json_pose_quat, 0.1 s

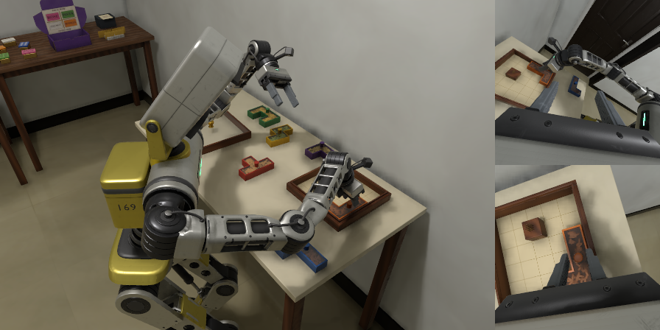R 574 116 76, 38 22 -90, 50 -86 0, 33. L 367 257 358, 37 -79 -50, -71 -58 39, 70. Base. Camera 208 -778 917, 3 79 -61, 100 -4 -1
{"right": {"position": [0.574, 0.116, 0.076], "rotation": [0.060, -0.940, -0.254, -0.218], "gripper": 0.033}, "left": {"position": [0.367, 0.257, 0.358], "rotation": [0.360, 0.817, -0.282, 0.350], "gripper": 0.070}, "base": [0.000, 0.000, 0.000]}

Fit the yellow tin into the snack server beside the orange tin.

{"right": {"position": [0.570, 0.103, 0.119], "rotation": [0.058, -0.943, -0.245, -0.219]}, "left": {"position": [0.371, 0.290, 0.337], "rotation": [0.316, 0.862, -0.196, 0.345], "gripper": 0.044}}
